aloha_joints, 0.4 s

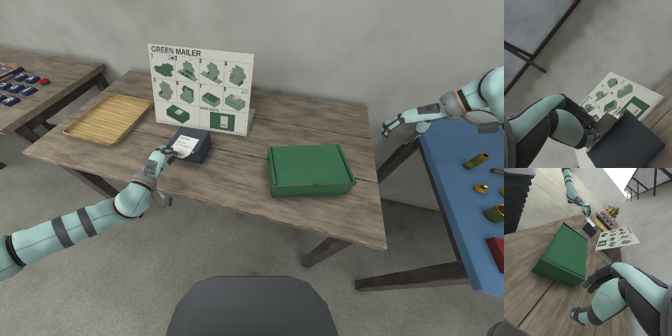R joints 46 71 -21 73 138 -102 -31, 524 -416 962, 0 0 -100, 38 93 0, 36, tips 13 15 105, 18 64 105, 4 64 105. L joints 24 65 -49 109 -56 -45 139, 540 259 874, 80 -20 -56, -54 14 -83, 0, tips 13 -32 104, 18 -42 105, 4 -43 105. Torso joints 229. Base. Head 0 46. Camera 146 -1 1343, 58 0 -81, 0 -100 0
[0.421, 1.138, -0.864, 1.905, -0.976, -0.793, 2.429, 0.00, 0.013, -0.032, 0.104, 0.018, -0.042, 0.105, 0.004, -0.043, 0.105, 0.807, 1.247, -0.362, 1.269, 2.411, -1.775, -0.544, 0.45, 0.013, 0.015, 0.105, 0.018, 0.064, 0.105, 0.004, 0.064, 0.105, 0.229, 0.000, 0.000, 0.000, -0.001, 0.804]

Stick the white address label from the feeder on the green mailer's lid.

[0.331, 1.288, -0.819, 2.100, -0.888, -0.868, 2.418, 0.00, 0.013, -0.034, 0.103, 0.017, -0.041, 0.105, 0.004, -0.043, 0.104, 0.811, 1.245, -0.364, 1.265, 2.410, -1.777, -0.544, 0.45, 0.013, 0.014, 0.105, 0.018, 0.063, 0.106, 0.004, 0.063, 0.105, 0.229, 0.000, 0.000, 0.000, 0.000, 0.803]
